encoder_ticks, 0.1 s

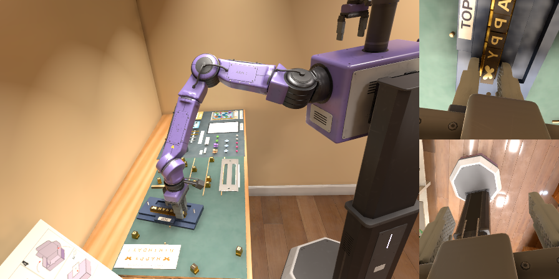R joints 152 50 65 110 -1 -127 101, 376 -196 498, 0 0 -100, 0 -100 0, 94. L joints 115 49 -60 96 84 -48 -63, 101 669 46, 0 0 -100, 83 -55 0, 24. Torso joints 827. Base. Camera -594 673 729, 85 -18 -50, -26 -96 -11
3783,2619,2788,3301,2036,604,3194,94,3359,2605,1365,3139,3008,1505,1332,24,827,0,0,2048

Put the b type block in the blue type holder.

3783,2619,2788,3301,2036,604,3194,94,3369,2596,1351,3147,3008,1497,1335,30,827,0,0,2048
